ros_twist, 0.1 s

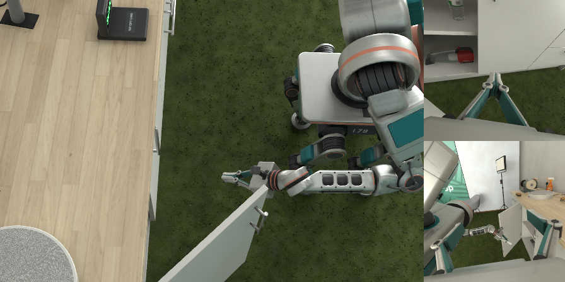R 416 -62 1149, -2 100 -7, 100 3 8, 144. L 507 394 584, 75 -29 -59, -36 -93 1, 0. Camera 600 1116 2196, -2 -47 -88, -100 -2 3

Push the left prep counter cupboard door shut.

right_twist: {linear: {x: 0.000, y: 0.000, z: 0.000}, angular: {x: 0.00, y: 0.00, z: 0.00}}
right_gripper: {position: 0.144}
left_twist: {linear: {x: -0.189, y: 0.149, z: -0.011}, angular: {x: 0.02, y: 0.04, z: 0.00}}
left_gripper: {position: 0.000}
